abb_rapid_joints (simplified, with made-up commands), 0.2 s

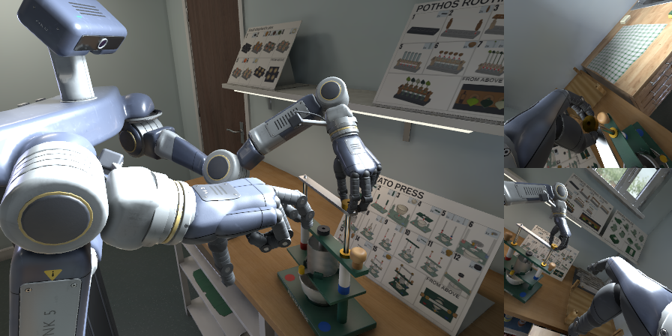R joints 80 62 -20 112 94 -100 -5, 381 -349 440, 36 24 -90, 84 34 43, 96, tips 15 -12 123, 24 105 124, 7 106 126, -10 40 66, -21 39 60. L joints -34 82 33 46 -3 -104 -57, 581 -96 351, 0 1 -100, -21 98 1, 25, tips 14 -28 124, 24 -67 125, 6 -67 125, -10 -43 56, -22 -41 51. Torso joints 709. Base. Camera 358 -678 675, 4 93 -37, 100 -6 -6
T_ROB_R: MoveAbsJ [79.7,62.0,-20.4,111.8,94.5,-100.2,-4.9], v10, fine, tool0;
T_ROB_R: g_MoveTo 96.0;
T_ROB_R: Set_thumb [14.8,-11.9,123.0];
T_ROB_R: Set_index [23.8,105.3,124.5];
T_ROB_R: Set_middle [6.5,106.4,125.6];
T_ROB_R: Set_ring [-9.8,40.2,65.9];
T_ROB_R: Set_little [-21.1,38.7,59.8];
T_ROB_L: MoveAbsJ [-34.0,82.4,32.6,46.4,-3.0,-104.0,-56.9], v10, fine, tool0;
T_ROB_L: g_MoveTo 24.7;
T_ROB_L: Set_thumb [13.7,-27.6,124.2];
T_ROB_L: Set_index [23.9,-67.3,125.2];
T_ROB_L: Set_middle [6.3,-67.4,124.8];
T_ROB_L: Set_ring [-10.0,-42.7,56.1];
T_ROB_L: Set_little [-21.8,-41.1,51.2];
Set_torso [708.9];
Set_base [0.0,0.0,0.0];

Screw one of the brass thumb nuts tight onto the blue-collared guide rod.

T_ROB_R: g_MoveTo 95.9;
T_ROB_R: Set_thumb [14.9,-12.0,123.0];
T_ROB_R: Set_index [23.8,105.5,124.4];
T_ROB_R: Set_middle [6.5,106.6,125.6];
T_ROB_R: Set_ring [-9.9,40.3,65.1];
T_ROB_R: Set_little [-21.3,39.1,59.5];
T_ROB_L: MoveAbsJ [-40.7,76.5,30.3,60.8,-13.7,-99.1,-33.8], v300, fine, tool0;
T_ROB_L: g_MoveTo 28.0;
T_ROB_L: Set_thumb [14.7,-25.6,124.2];
T_ROB_L: Set_index [23.9,-70.3,125.2];
T_ROB_L: Set_middle [6.3,-69.4,124.8];
T_ROB_L: Set_ring [-10.0,-41.9,55.9];
T_ROB_L: Set_little [-21.7,-41.0,52.1];
Set_base [0.1,-0.1,0.0];
